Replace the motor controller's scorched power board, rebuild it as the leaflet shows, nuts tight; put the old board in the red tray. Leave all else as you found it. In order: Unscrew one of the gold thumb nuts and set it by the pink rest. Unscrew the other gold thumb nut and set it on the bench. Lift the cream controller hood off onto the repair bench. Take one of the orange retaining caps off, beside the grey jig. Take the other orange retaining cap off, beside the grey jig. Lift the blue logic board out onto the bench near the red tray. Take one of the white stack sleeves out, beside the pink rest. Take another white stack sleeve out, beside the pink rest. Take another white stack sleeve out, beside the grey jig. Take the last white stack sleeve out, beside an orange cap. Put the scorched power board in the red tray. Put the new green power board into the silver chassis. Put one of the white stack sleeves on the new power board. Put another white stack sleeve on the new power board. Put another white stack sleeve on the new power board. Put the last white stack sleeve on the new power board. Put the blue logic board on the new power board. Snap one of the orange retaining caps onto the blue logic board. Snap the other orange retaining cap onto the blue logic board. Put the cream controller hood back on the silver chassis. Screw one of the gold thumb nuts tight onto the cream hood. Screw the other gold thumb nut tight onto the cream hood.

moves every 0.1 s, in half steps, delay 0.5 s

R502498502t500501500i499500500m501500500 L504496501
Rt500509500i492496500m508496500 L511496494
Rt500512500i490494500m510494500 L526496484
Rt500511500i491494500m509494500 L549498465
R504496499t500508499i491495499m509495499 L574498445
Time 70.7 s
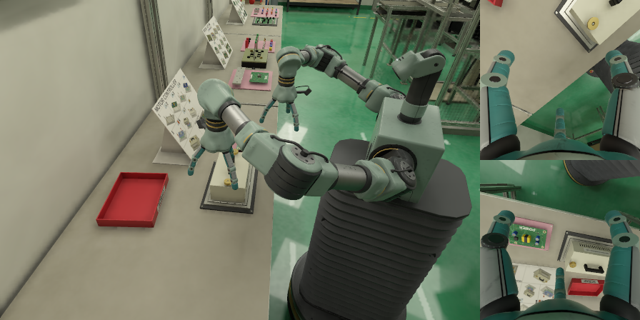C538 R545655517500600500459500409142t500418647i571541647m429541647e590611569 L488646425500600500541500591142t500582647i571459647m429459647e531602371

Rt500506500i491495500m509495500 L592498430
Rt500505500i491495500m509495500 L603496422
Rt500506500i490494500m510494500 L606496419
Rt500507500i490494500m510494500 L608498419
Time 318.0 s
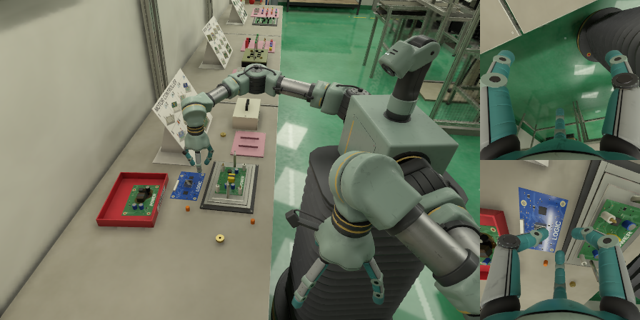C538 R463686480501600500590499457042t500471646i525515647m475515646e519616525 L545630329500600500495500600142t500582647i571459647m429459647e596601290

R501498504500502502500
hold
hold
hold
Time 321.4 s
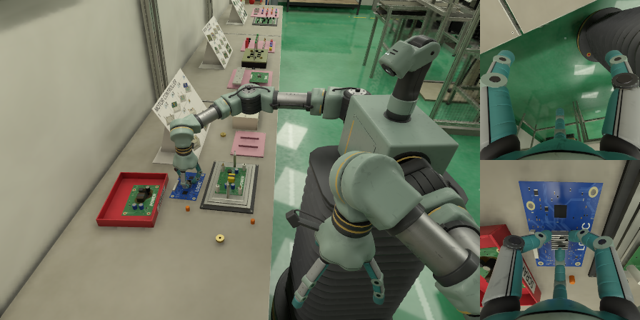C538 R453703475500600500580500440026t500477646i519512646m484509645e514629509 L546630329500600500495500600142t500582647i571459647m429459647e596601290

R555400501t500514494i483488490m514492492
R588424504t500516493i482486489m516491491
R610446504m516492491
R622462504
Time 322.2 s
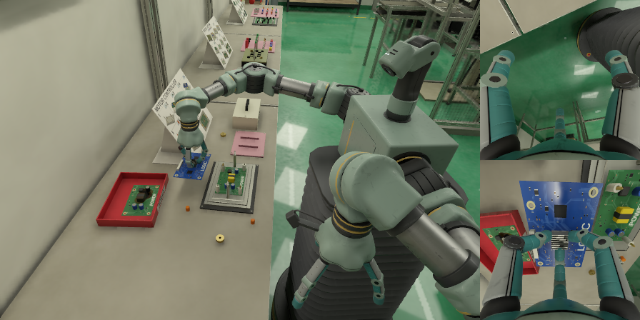C538 R462676475499600500580501440025t500478646i518511646m484509645e517612518 L546630329500600500495500600142t500582647i571459647m429459647e596601289

R580544503
R547572502
R520572501
R506550501
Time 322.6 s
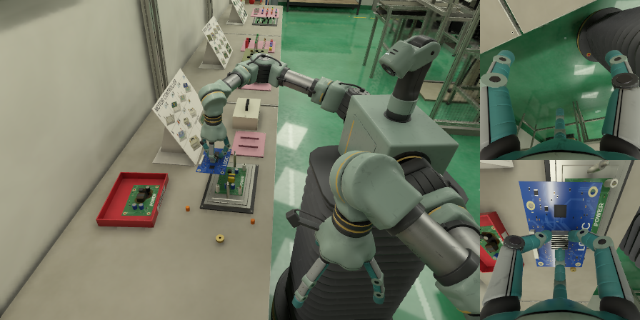C538 R483671476499600500580501440025t500478646i518511646m484509645e524608531 L546630329500600500495500600142t500582647i571459647m429459647e596601290

hold
R502508502
hold
hold
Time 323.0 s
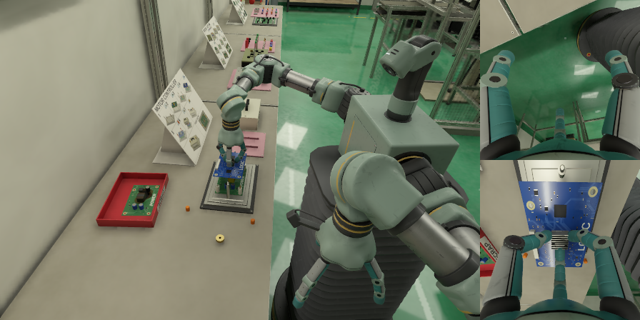C538 R495678476499600500580501440025t500478646i518511646m485509645e528611538 L546630329500600500495500600142t500582647i571459647m429459647e596601290

hold
hold
R502502502502498500500
R502506502504498501500
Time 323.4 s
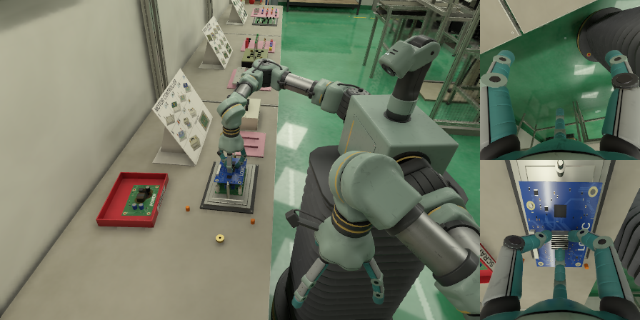C538 R496683476500600500580500440025t500478646i518511646m484509645e527615538 L546630329500600500495500600142t500582647i571459647m429459647e596601290

R502510502506498501500i482485489m514492493
R502510502
R502512502
R502512502
R502512502
R502512502
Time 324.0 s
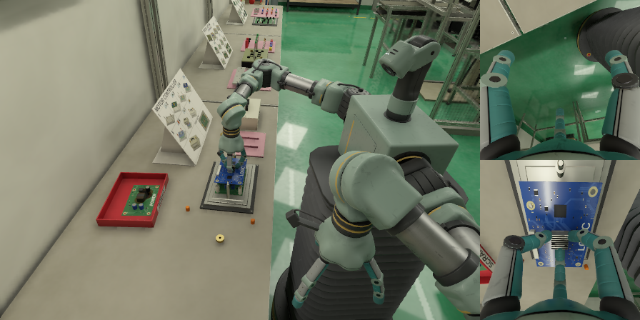C538 R496684476500600501580501441025t500478646i518511646m484509645e527616538 L546630329500600500495500600142t500582647i571459647m429459647e596601290

R502512502
R502512502
hold
hold
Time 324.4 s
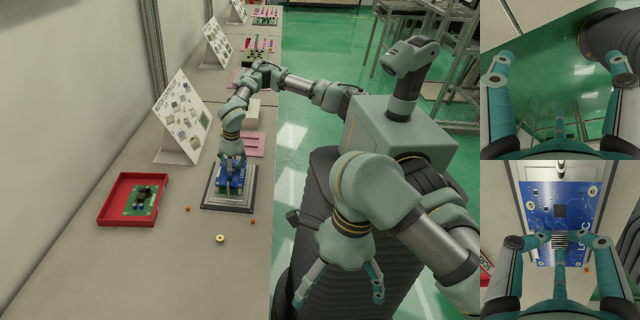C538 R496686476500600503581502441025t500478646i519511646m485509645e526617537 L546630329500600500495500600142t500582647i571459647m429459647e596601290

hold
Rt500512495i486489492m510494495
Rt500504499i495496498m504498499
Rt500499500i501500500m499500500
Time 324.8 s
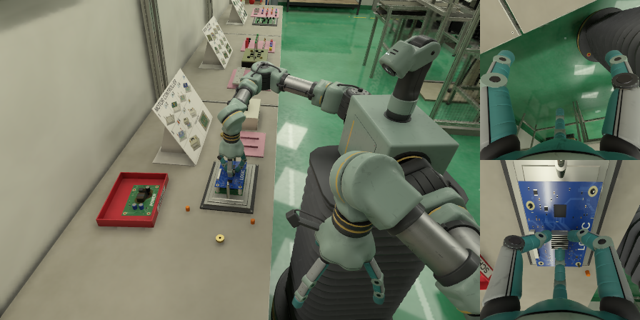C538 R496689476500600503581502441025t500478646i519511646m485509645e526618537 L546630329500600500495500600142t500582647i571459647m429459647e596601290

Rt500498500i502501500m498501500
R502500502t500497500i502501500m497502500
Rt500496500i503502500m497502500
Rt500495500i504502500m494504501
Rt500498500m494504501
Rt500499500m495503501
hold
Ri501501500
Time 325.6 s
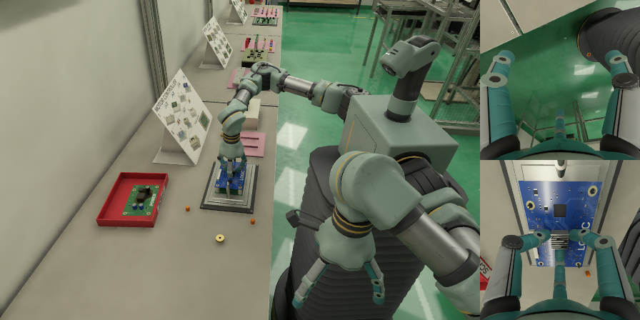C538 R496689476500600503581502441030t500475646i521512646m482510645e526618537 L546630329500600500495500600142t500582647i571459647m429459647e596601290

hold
R502496502
R502486502
R502472502500498500500m499500500
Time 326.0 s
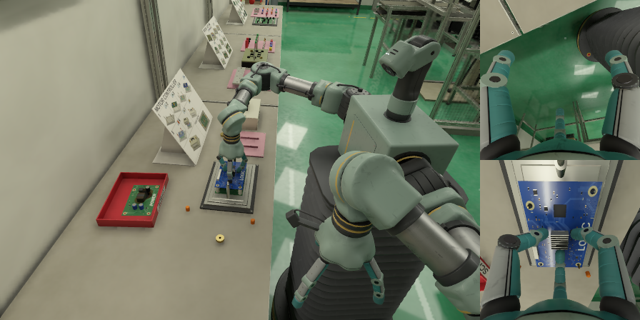C538 R496689476500600503581502441040t500471646i524514646m476514646e526618537 L546630329500600500495500600142t500582647i571459647m429459647e596601290

R502446500500492500500
R497426496500486500500
R474426478498476500500
R448442456498468498500
R422476436498460498500
R408502424498458500500
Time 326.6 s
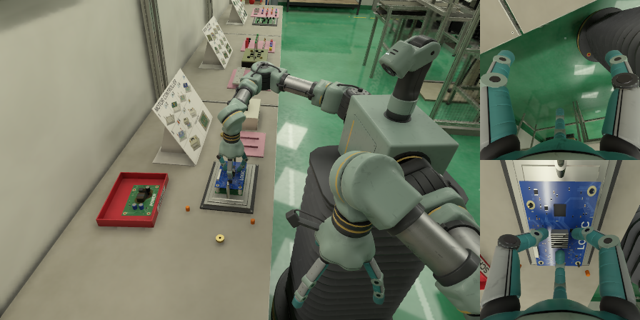C538 R496688476500600503581502441042t500471647i525515646m475514646e526617537 L546630329500600500495500600142t500582647i571459647m429459647e596601290

R403522419498458500500
R403526417498458500500
R403526417498458500500
R405530419498458502500
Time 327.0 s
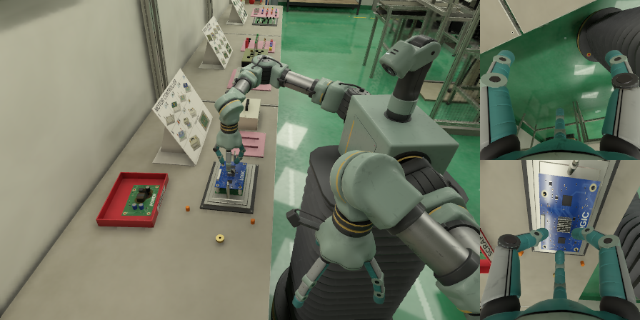C538 R492677473499600502587502451043t500471647i525515646m475514646e525611534 L546630329500600500495500600142t500582647i571459647m429459647e596601290

R412540425498460502500
R424554436498462502500
R448560458498468500500
R472556478498476502500
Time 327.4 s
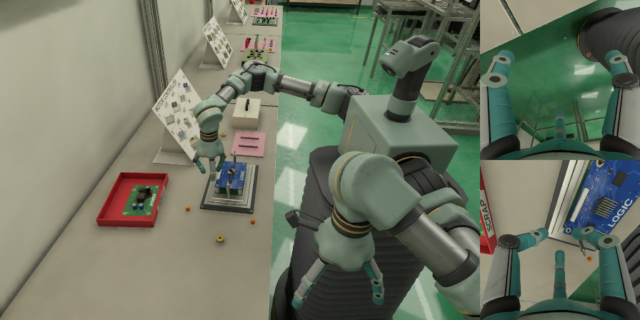C538 R476679459500600501596500474043t500471647i525515646m475514646e516611516 L545631329500600500495500600142t500582647i571459647m429459647e596601290

R491536495
hold
hold
hold
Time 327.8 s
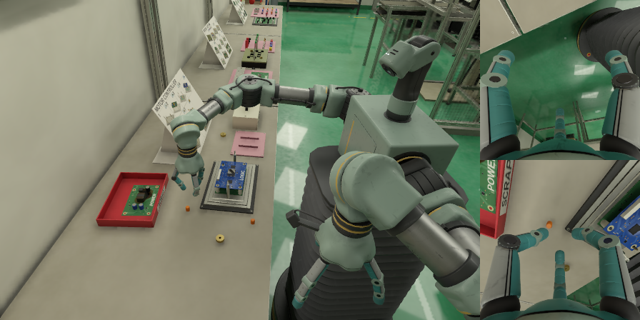C538 R461685446501600501600499497043t500471647i525515646m475514646e511616494 L546630329500600500495500600142t500582647i571459647m429459647e596601290

R504498501500500500500
hold
hold
R503498504
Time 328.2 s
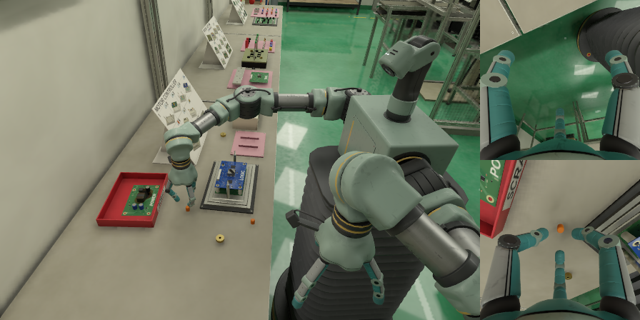C538 R457693443500600500600500508043t500471647i525515646m475514646e510622488 L546630329500600500495500600142t500582647i571459647m429459647e596601290

hold
hold
hold
hold
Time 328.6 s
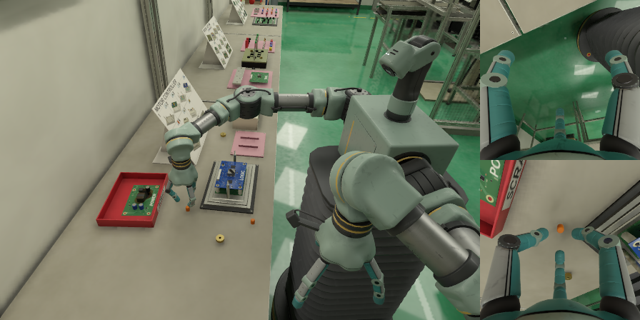C538 R457693443500600500600500508043t500471647i525515646m475514646e510622488 L546630329500600500495500600142t500582647i571459647m429459647e596601290

hold
hold
R505496503
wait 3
R504510501t500504500i497498500m503498500
R504524501t500505500m504498500
R504536501t500505500i497498500m504498500
R504540501t500505500i497498500m504498500
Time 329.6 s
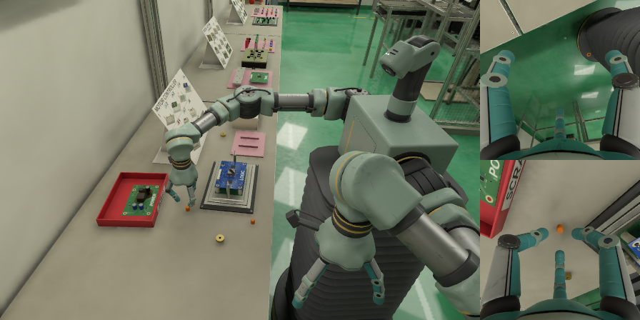C538 R457693443500600500600500508043t500471647i525515646m475514646e510622488 L546630329500600500495500600142t500582647i571459647m429459647e596601290

R504538501i497498500m504498500
R504536501i497498500
R502522502t500504498i495497498m505497498
Rt500500501i498499500m501500500
Rt500499501
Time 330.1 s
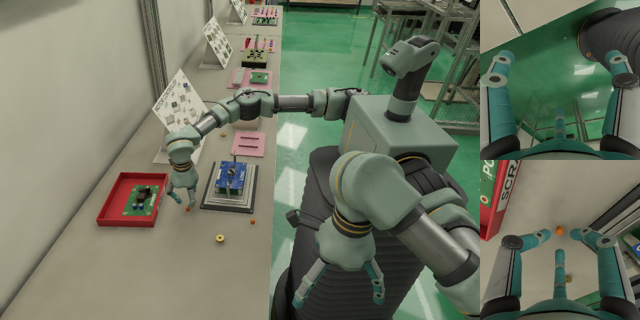C538 R457696443500600500600500508035t500475647i523513646m478513646e510624488 L546630329500600500495500600142t500582647i571459647m429459647e596601290

Rt500498501
hold
Rm499500500
Rt500506499i497498500m504498500
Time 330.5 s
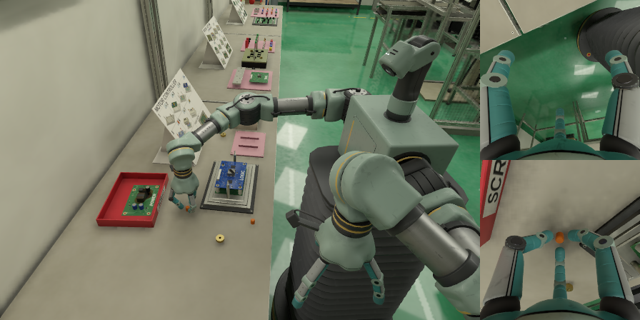C538 R457703443500600500600500508026t500479646i519511646m482510646e510628487 L546630329500600500495500600142t500582647i571459647m429459647e596601290

hold
Rt500505500i496498500m504498500
Rt500504500i496498500m504497500
Rt500504500i496498500m504497500
Rt500504500i496498500m504497500
Rt500500501i498499500m502499500
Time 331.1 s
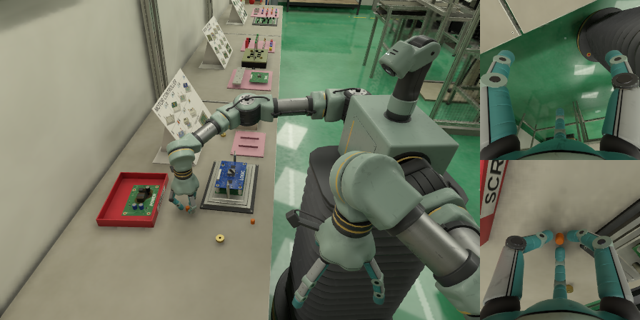C538 R457703443500600500600500508025t500480647i518510646m482510646e510628487 L546630329500600500495500600142t500582647i571459647m429459647e596601290

Rt500506497i492495495m509495495
Rt500514492i483490489m517490488
Rt500519489i477487484m523487483
R502492502
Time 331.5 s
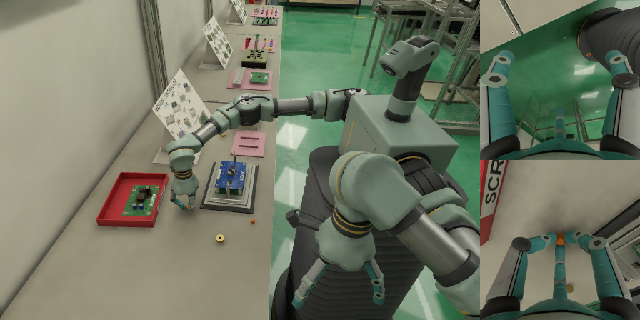C538 R457703443500600500600500508013t500486646i514508646m487507647e510628487 L546630329500600500495500600142t500582647i571459647m429459647e596601290

R502480502t500517490m522488485
R505458503
R505432505
R513418520
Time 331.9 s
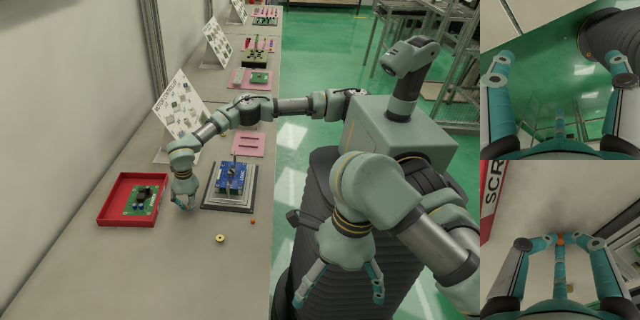C538 R457703443500600500600500508010t500488646i512507646m489506646e510628487 L546630329500600500495500600142t500582647i571459647m429459647e596601290

R528412544
R546426571
R558442592
R566456603
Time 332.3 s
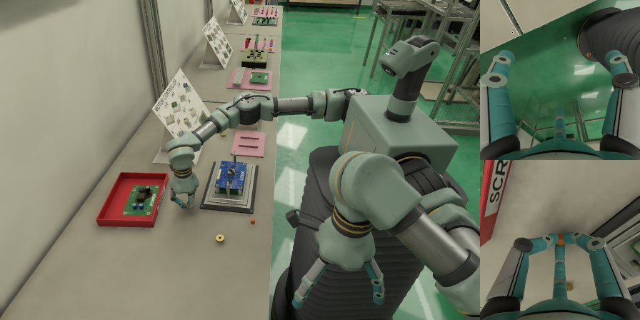C538 R457700443500600500600500508009t500489646i512507646m489506646e510627487 L546630329500600500495500600142t500582647i571459647m429459647e596601290

R566462605
R568464604
R568464604
R568466606
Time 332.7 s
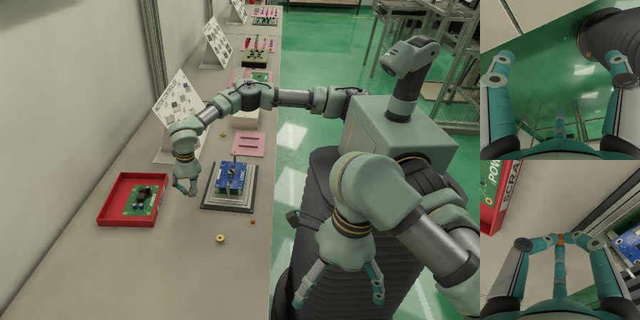C538 R460687448499600500600501508008t500489646i512507646m489506646e511617497 L546630329500600500495500600142t500582647i571459647m429459647e596601290

R566464606
R563482599
R553512586
R539540562
